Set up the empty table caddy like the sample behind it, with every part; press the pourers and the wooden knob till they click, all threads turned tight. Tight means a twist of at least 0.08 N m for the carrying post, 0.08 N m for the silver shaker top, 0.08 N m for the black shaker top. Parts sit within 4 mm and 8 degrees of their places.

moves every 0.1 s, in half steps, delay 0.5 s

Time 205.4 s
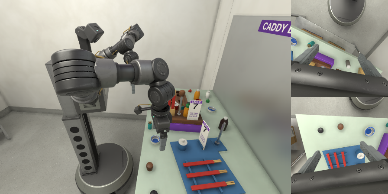C531 R514614355500600500483500599110e458532331 L477614468500600500483500599110e481530529

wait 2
R498500499
R497500498503502500500
R494500495
R492500494504504498500
R490500493507504497500e479510485
R489500492508504499500e476512482
R487500493510506497500e475516480
R486504495511506498500e472520477
R485506494514506498500e470526476
R485508497514504498500e468532472
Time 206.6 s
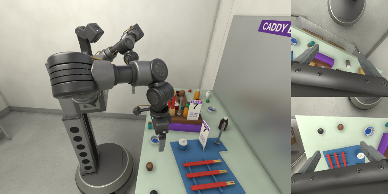C531 R513614354501600502485498599110e456533328 L477614468500600500483500599110e481530529

R484508501515504496500e471536472
R484510505517504497500e469540471
R486512509520504497500e473546473
R488516516521502498500e476552472
R489516522522498496500e482558474
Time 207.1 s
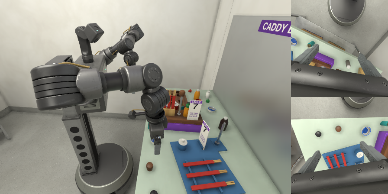C531 R509615352504599513490488599110e448538323 L477614468500600500483500599110e481530529

R493516527524496498500
R497514535524496498500
R500512544525494496500e500564483
R500510552525490496500e509568487
R503508557525486496500e519566491
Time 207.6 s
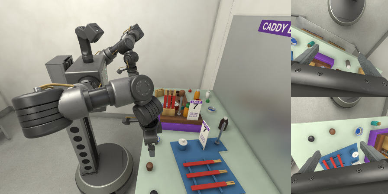C531 R505618355508595532492469595110e440554314 L477614468500600500483500599110e481530529

R506504564524484495500e528568496
R507498569522482496500e539562501
R508492575521478495500e545554506
R505486578519476494500e549548508
R504482580517474493500e557538514 Le500500500
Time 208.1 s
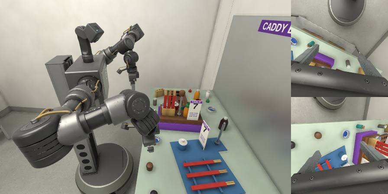C531 R505622366508584553484448584110e441571309 L477614468500600500483500599110e481530529

R503476581515472493500e563524519
R501470584511470491500e572516523
R497466582507468490500e573504533
R492466576504468491500e573494533
R488462571503468490500e567482536
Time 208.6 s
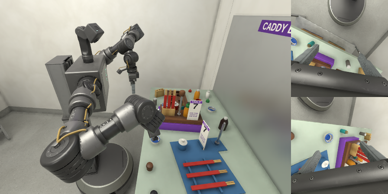C531 R506620386499572569466435568110e453585311 L477614468500600500483500599110e481530529

R485462565498468489500e566468538
R484464560494470488500e563456543
R480464555491472489500e556448545
R479464549489472487500e550442544
R479468539488474486500e539434545
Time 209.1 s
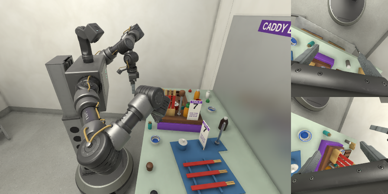C531 R506612407484568572443434549110e473586319 L477614468500600500483500599110e481530528

R478470534483476485500e532424545
R478472526481478486500e524420545
R480474520481482486500e513420544
R484476515481484486500e504420542
R483478510479486485500e498420543
